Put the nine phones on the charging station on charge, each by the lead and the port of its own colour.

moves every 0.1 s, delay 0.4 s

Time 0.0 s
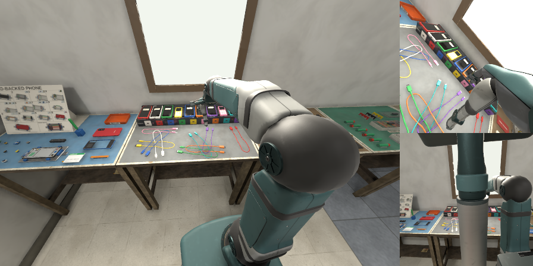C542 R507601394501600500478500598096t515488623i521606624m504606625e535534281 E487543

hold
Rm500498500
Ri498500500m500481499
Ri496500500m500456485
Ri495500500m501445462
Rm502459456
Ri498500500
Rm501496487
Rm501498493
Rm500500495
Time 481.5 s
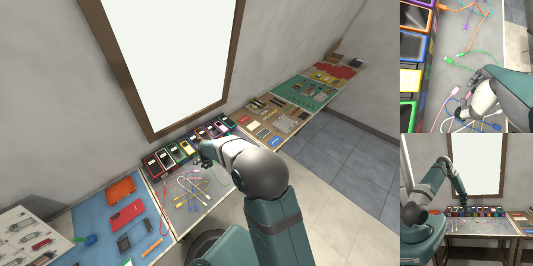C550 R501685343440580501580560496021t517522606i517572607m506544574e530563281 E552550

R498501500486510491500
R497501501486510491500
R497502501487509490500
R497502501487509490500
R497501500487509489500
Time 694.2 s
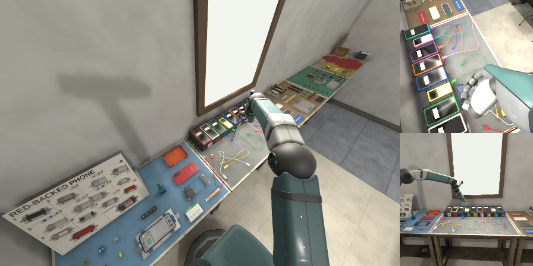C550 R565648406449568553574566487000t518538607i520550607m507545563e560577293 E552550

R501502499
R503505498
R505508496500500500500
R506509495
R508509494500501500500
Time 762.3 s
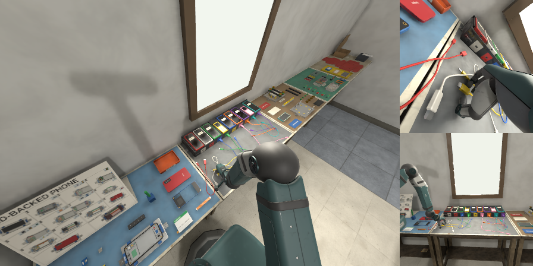C550 R536708339513599505471499596014t518527606i517568607m506543574e544570289 E552550

R500505499
R500507499
R501508498499500500500i500495500
hold
R501509497t500497501
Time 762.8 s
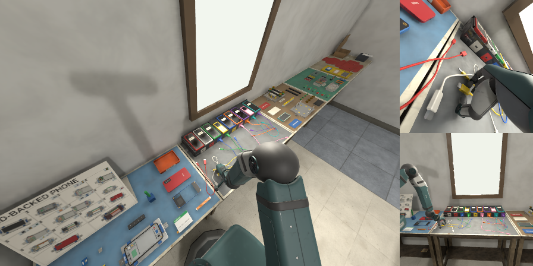C550 R536708340513599506471498596010t517530606i517565607m506543574e544570289 E552550

Rt500497501i500496501
R501509497
hold
R501510496t501503500i501498500
Rt502511496i502491496m500500497
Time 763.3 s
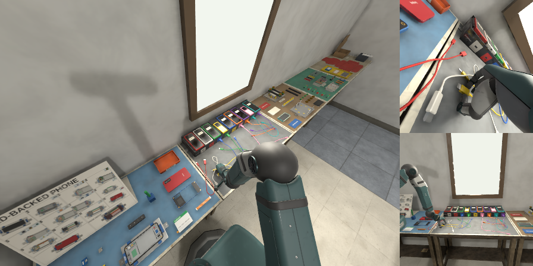C550 R536708340513599506472498596008t517531605i518563607m506543574e543571290 E552550

Rt502518493i503485493
Rt503517493i503484493m500500497
Rt502516493m500500497
Rm500500497
Rt503516492i503484492m500500497
R500501501500500500500m500500497
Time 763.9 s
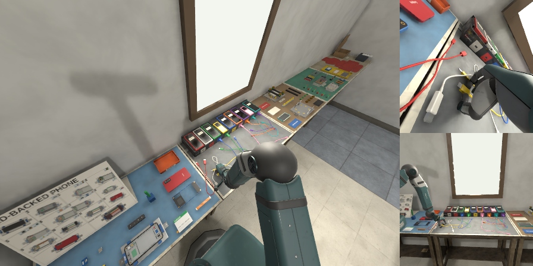C550 R536708340512599506472498596004t517533604i519561605m506543571e543571290 E552550

R501500500
R502501498499499499500t502517491i502483491m500500497
R504496497497501500500
R504487499497503502500
R503477502497507505500t502515492i502485492m500501498
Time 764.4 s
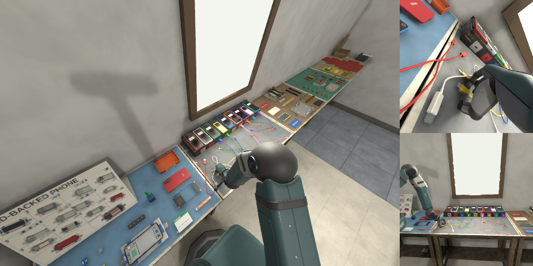C550 R535708340512599506472497596004t518534605i520560607m506543567e543570289 E552550

R503469502497512508500t501511494i501489494
R504466502497515510500t501507496i502492496m500501498
R504466502498515510500m500501499
R504466503499515510500
R504465503500515510500
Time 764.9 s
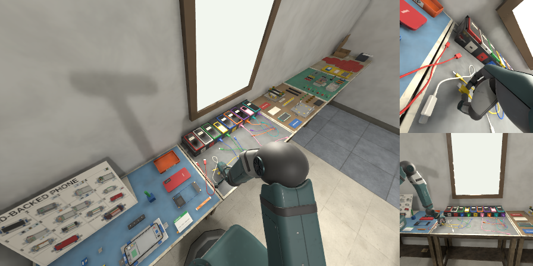C550 R537700340506600501481501598004t518533606i518560608m506544563e545563284 E552550

R504464503501515510500
R504464504501515511500
R504465504502515510500
R504466504502513510500
R504466504503512509500
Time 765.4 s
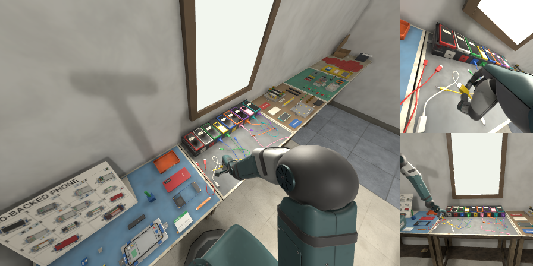C550 R538679341486599501512500599005t518533606i519560608m506545562e548551272 E552550

R504466504503512509500
R504467504503511508500
R504468505503510508500
R504467506504510508500
R504467505504509508500
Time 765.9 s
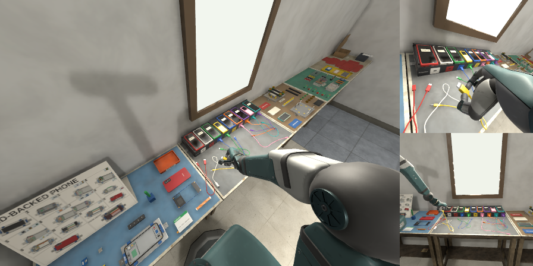C550 R539661344470595511535500594005t518533606i519560608m506545562e550542259 E552550

R504467505504508507500
R503467506504508507500
R503466508505508507500
R504466508505508507500
R504465509505507507500
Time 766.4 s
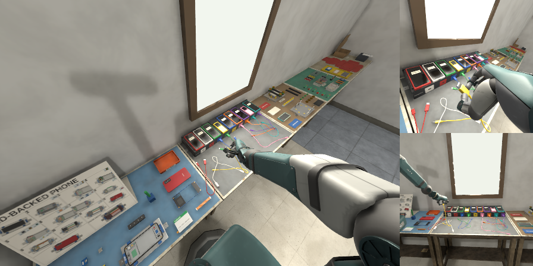C550 R541644347461589523550499587005t518533606i519560608m506545562e551537247 E552550

R504464510505507507500
R504464511505506506500
R504464511505506506500
R503464511505505506500
R503463512505505505500
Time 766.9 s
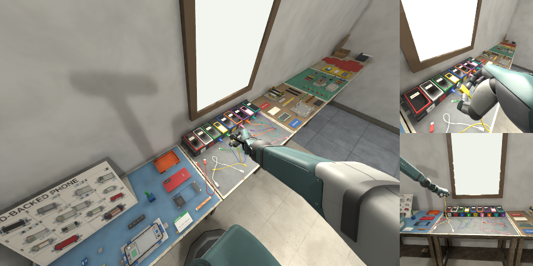C550 R542627352454582535560499580005t518533606i519560608m506545562e551534238 E552550

R503464511504504504500
R503463511503503503500
R502463510502502502500
R501463510502501501500
R501463510
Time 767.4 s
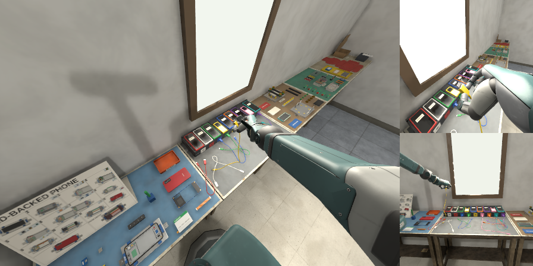C550 R544608358450574546567499574005t518533606i519560608m506545562e552533232 E552550

R501462510t500507497
R501472507
R500487503
Rt500508496i501491495
R500500500t500507497i501492496
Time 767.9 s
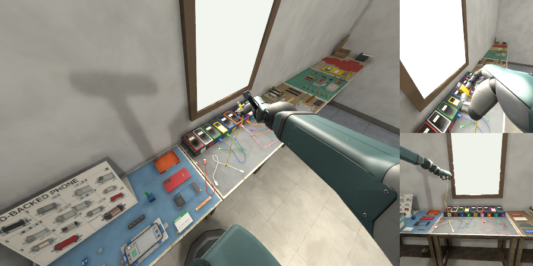C550 R544588363450571549568498573005t518533606i519560608m506545562e552532229 E552550

hold
hold
hold
hold
hold
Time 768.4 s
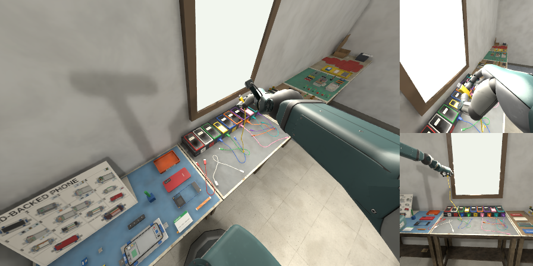C550 R544585364450571549568498573005t517533606i519560608m506545562e552532229 E552550

hold
hold
hold
hold
hold
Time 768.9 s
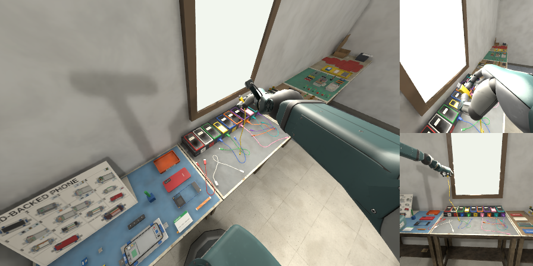C550 R544585364450571549568498573005t517533606i519560608m506545562e552532229 E552550

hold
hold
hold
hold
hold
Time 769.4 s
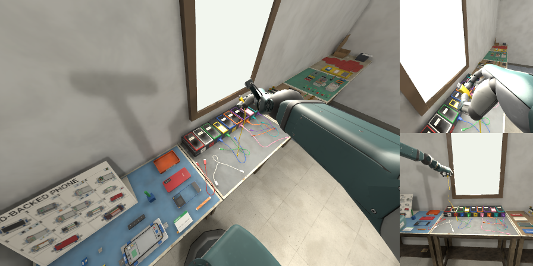C550 R544585364450571549568498573005t517533606i519560608m506545562e552532229 E552550

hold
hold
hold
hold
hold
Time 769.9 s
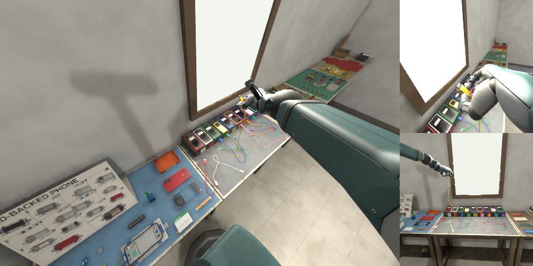C550 R544585364450571549568498573005t517533606i519560608m506545562e552532229 E552550

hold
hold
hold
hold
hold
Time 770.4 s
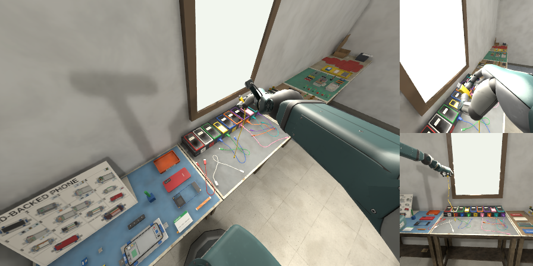C550 R544585364450571549568498573005t517533606i519560608m506545562e552532229 E552550

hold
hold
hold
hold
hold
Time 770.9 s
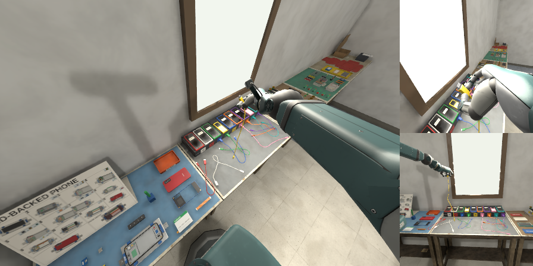C550 R544585364450571549568498573005t517533606i519560608m506545562e552532229 E552550

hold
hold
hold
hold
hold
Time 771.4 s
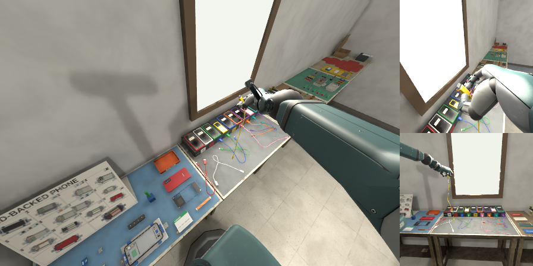C550 R544585364450571549568498573005t517533606i519560608m506545562e552532229 E552550

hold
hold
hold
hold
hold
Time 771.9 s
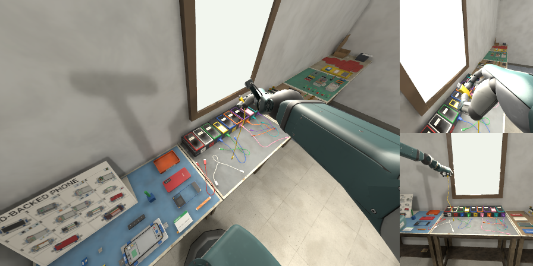C550 R544585364450571549568498573005t517533606i519560608m506545562e552532229 E552550

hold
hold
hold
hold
R502501513
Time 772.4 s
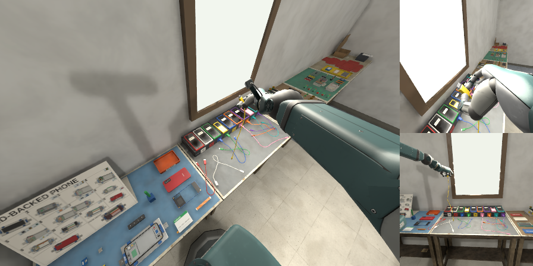C550 R544585364450571549568498573005t517533606i519560608m506545562e552532229 E552550

R503503526500501500500
R504505533
R505505533
R505503531500501500500
R505503531t500509496i502490495
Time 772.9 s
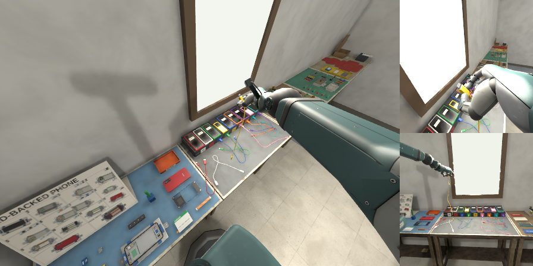C550 R545586371450572549569499573005t517533606i519560608m506545562e552533235 E552550

R505504532501501501500t499507497i501492496
R505504532t500507497
R505503532501501500500
R505503532t501509495i502490494
R505504532t501507496i502492495
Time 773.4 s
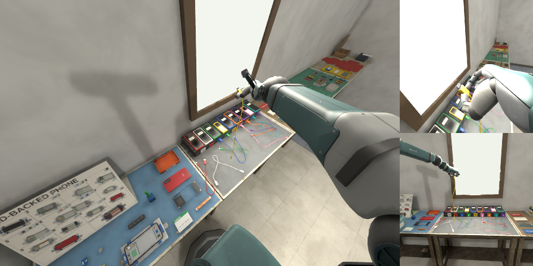C550 R547588388450571549570499572004t516533606i519560608m506545562e553538251 E552550

R505504529501501500500
R503502518t501508496i501491495
Rt500507497i500492496
hold
hold
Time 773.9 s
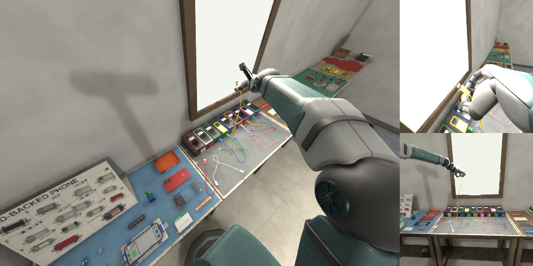C550 R549590403451571550570499571004t517533606i519560608m506545562e553546266 E552550

Ri502492495
hold
hold
hold
hold
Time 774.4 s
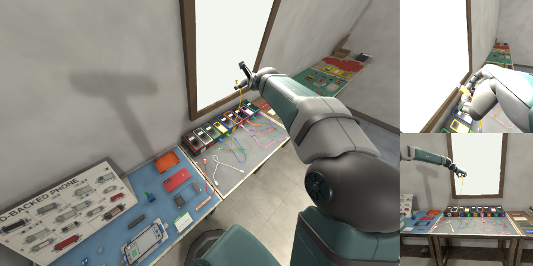C550 R550590404451571551571498571004t516533606i518560608m506545562e554547268 E552550

hold
hold
hold
hold
hold
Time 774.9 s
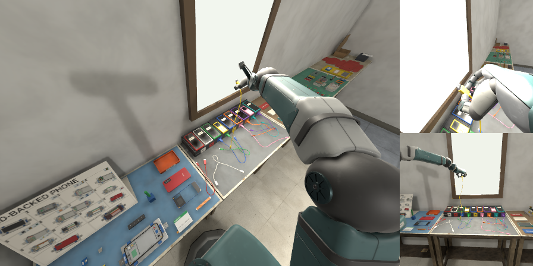C550 R550590404451571551571498571004t516533606i519560608m506545562e554547268 E552550

hold
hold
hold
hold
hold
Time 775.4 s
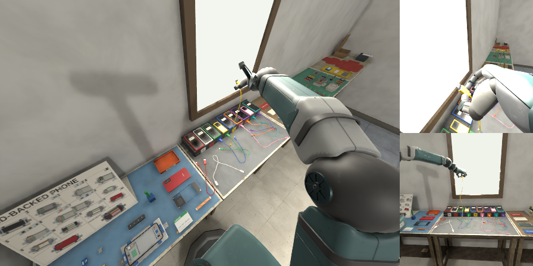C550 R550590404451571551571498571004t516533606i519560608m506545562e554547268 E552550

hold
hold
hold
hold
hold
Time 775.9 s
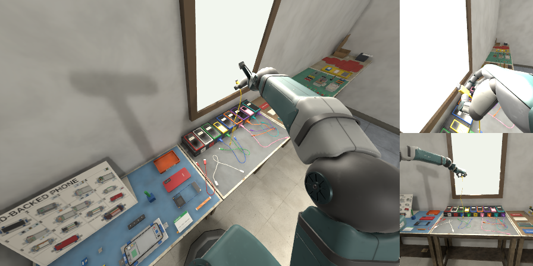C550 R550590404451571551571498571004t516533606i519560608m506545562e554547268 E552550

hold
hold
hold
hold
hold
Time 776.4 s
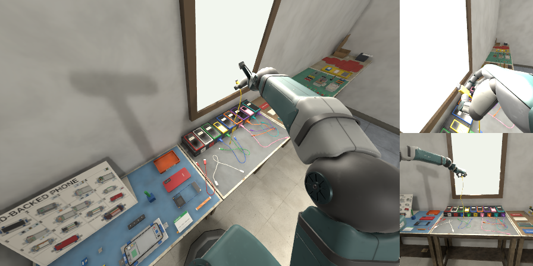C550 R550590404451571551571498571004t516533606i519560608m506545562e554547268 E552550

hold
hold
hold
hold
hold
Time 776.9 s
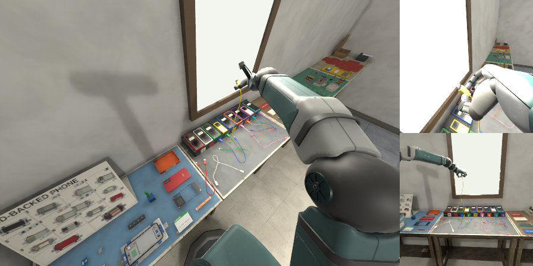C550 R550590404451571551571498571004t516533606i519560608m506545562e554547268 E552550

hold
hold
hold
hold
Rt502507497
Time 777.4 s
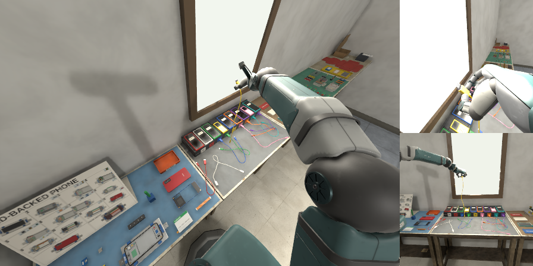C550 R550590404451571551571498571004t516533606i519560608m506545562e554547268 E552550

hold
hold
hold
hold
hold
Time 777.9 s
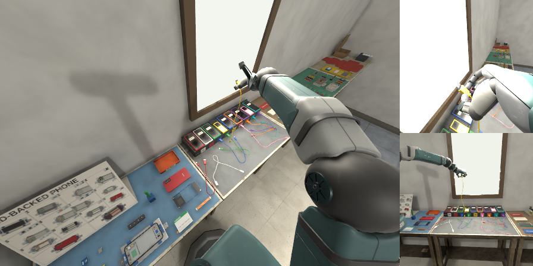C550 R550590404451571551571498571005t517533606i519560608m506545562e554547268 E552550

hold
hold
R499500503
R498500506500500500500
R497501507
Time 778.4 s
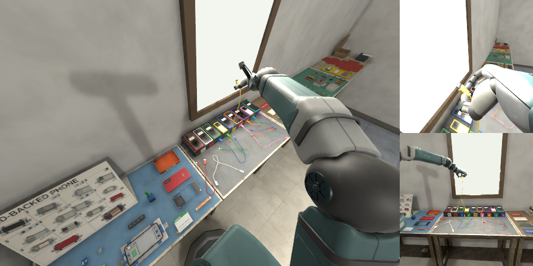C550 R550590404451571551571498571005t517533606i519560608m506545562e554547268 E552550

R497500507
R497500507500500500500
R497500507
R497500507500500500500
R498500507
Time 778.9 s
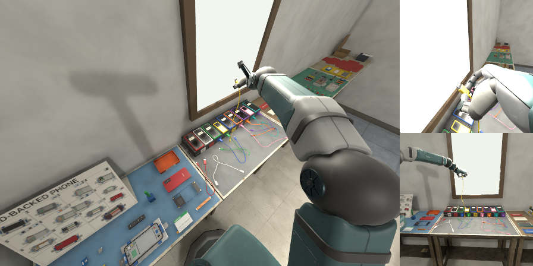C550 R549590407450571550570499571005t517533606i519560608m506545562e553549270 E552550

R498500507
R497501507500500500500
R497501506
R498503506501500500500
R499505504
